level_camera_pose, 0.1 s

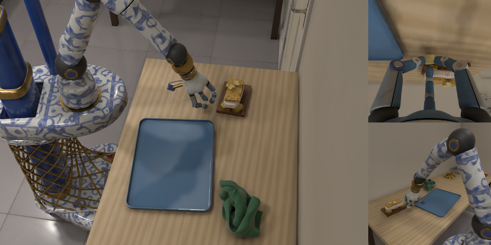R 47 1229 1123, 41 91 -1, 50 -22 84, 18, tips 0 -18 146, 15 10 146, -13 7 146. Base. Camera 1274, -2 77 64, 100 3 0
R512807531541591499550478584018t500500500i500500500m500500500 B500500500

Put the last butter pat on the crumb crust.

R512803531528596500548486587017i500499500
